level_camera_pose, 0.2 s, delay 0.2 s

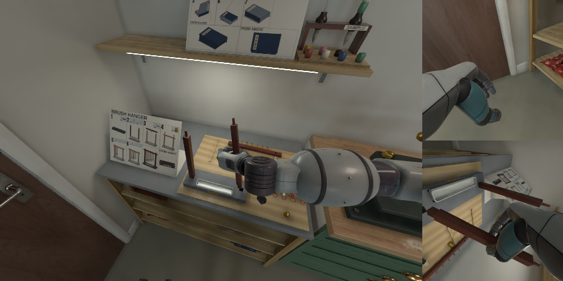R 106 502 442, 37 43 82, -92 27 28, 18, tips 22 41 152, 30 79 154, 5 80 154. L -330 1172 76, -2 97 26, 97 7 -22, 40, tips 21 -27 153, 30 -88 154, 6 -88 155. Base. Camera 1538, 0 70 72, 100 0 0
R526626360537543582408527528018t500500500i500500500m500500500 L418793269498597526597507478040t500500500i500500500m500500500 B500500500

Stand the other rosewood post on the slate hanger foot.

R527629360535541584408531523003t504533486i500475491m501490496 L418793269499597525597507478040
